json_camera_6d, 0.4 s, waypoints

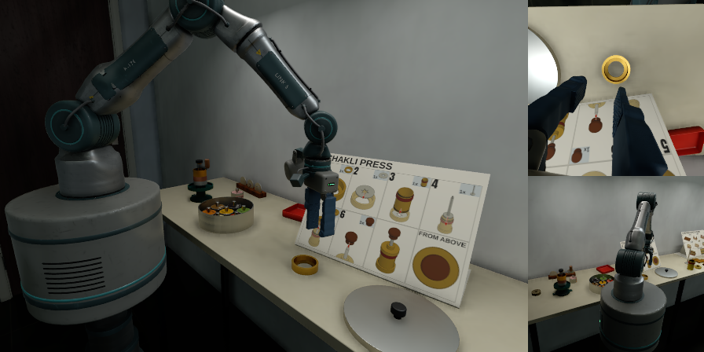R 127 125 739, -2 97 26, -40 -24 89, 46. Base. Camera 420, 1 -97 -25
{"arm": {"position": [0.127, 0.125, 0.739], "rotation": [-0.918, 0.089, -0.388, -0.397, -0.242, 0.885], "gripper": 0.046}, "base": [0.000, 0.000, 0.000]}

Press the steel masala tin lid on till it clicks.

{"arm": {"position": [0.213, 0.172, 0.620], "rotation": [-0.918, 0.090, -0.386, -0.396, -0.234, 0.888], "gripper": 0.046}, "base": [0.000, 0.000, 0.000]}
